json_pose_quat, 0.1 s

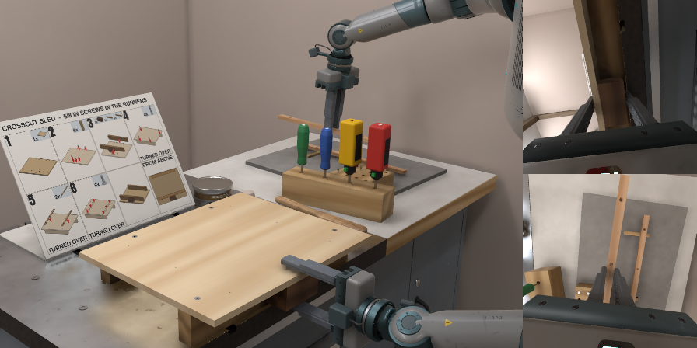R 464 -780 138, 9 -7 -99, -57 -82 1, 17. L 464 -29 43, 85 -53 0, 0 0 -100, 70. Base. Camera 310 1064 624, 18 -93 -32, -98 -19 1
{"right": {"position": [0.464, -0.780, 0.138], "rotation": [0.020, 0.953, -0.297, 0.052], "gripper": 0.017}, "left": {"position": [0.464, -0.029, 0.043], "rotation": [0.345, -0.344, 0.618, -0.617], "gripper": 0.070}, "base": [0.000, 0.000, 0.000]}

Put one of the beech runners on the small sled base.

{"right": {"position": [0.476, -0.724, 0.195], "rotation": [0.012, 0.955, -0.294, 0.049], "gripper": 0.000}, "left": {"rotation": [0.344, -0.344, 0.618, -0.617]}}
